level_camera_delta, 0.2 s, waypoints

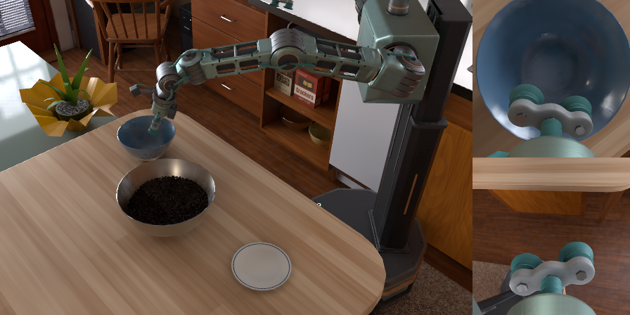R 155 683 1589, -26 80 -54, -89 3 46, 40. L -234 933 1267, -30 95 6, 15 -1 99, 40. Camera 1039, 1 64 77, 100 -1 0

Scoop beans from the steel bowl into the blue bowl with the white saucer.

R501500500500500500500 L501500500500500500500
